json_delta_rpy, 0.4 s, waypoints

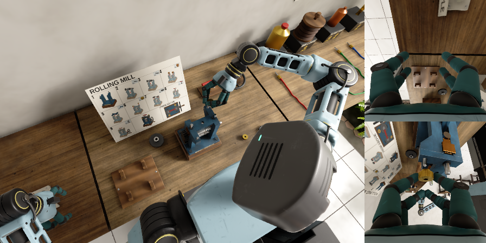R 382 -90 272, -18 66 -73, -96 -26 0, 20, tips 19 -17 131, 19 20 131, -19 5 127, -19 -7 128. L 268 533 201, 0 0 -100, 100 1 0, 61, tips 19 39 131, 19 -39 131, -19 -39 131, -19 39 131. Base. Camera 104 183 915, 35 -21 -91, -44 -90 4

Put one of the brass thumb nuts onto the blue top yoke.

{"right": {"position": {"x": -1.3, "y": 2.7, "z": -16.9}, "rotation": {"roll": -1.1, "pitch": 0.2, "yaw": 0.0}, "grip": 0.05, "thumb": {"thumb_x": 0.0, "thumb_y": 14.9, "thumb_z": -5.3}, "index": {"index_x": 0.0, "index_y": -24.6, "index_z": -10.3}, "middle": {"middle_x": 0.0, "middle_y": -9.6, "middle_z": -5.2}, "ring": {"ring_x": 0.0, "ring_y": 10.1, "ring_z": -5.0}}, "left": {"position": {"x": 0.0, "y": 0.1, "z": -0.1}, "rotation": {"roll": 0.0, "pitch": -0.1, "yaw": 0.0}, "thumb": {"thumb_x": 0.0, "thumb_y": 0.1, "thumb_z": 0.4}, "index": {"index_x": 0.0, "index_y": 0.2, "index_z": -0.2}, "middle": {"middle_x": 0.0, "middle_y": 0.5, "middle_z": -0.6}, "ring": {"ring_x": 0.0, "ring_y": 0.3, "ring_z": 0.0}}, "base": {"forward": -0.1, "left": 0.0, "turn_left": 0.0}}
